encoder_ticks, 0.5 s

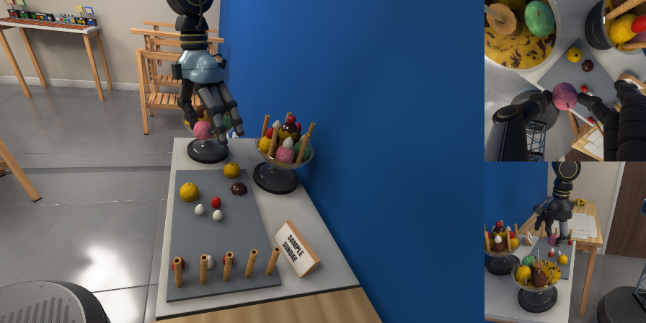R joints -32 37 -26 111 11 34 67, 686 78 189, 7 -15 -99, 41 -90 17, 42, tips 0 -34 175, 30 97 176, 0 31 178, -30 95 176. Torso joints 562. Camera 508 -415 462, 44 68 -59, 88 -46 12
1685,2465,1747,3306,2173,2430,2807,42,0,-34,175,30,97,176,0,31,178,-30,95,176,562

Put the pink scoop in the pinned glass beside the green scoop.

1596,2526,1706,3168,2207,2561,3001,27,0,-19,171,30,97,176,0,8,171,-30,95,176,562
